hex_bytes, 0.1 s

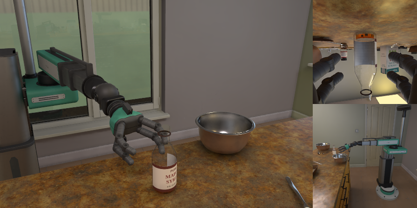R -26 345 612, 52 35 -78, 83 0 56, 77, tips 19 -47 146, 18 46 146, -18 46 147, -18 -46 146. Camera 421, 0 34 94, 100 1 0

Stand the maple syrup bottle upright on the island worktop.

82D801791800800800624800800800800800800800800800800800800
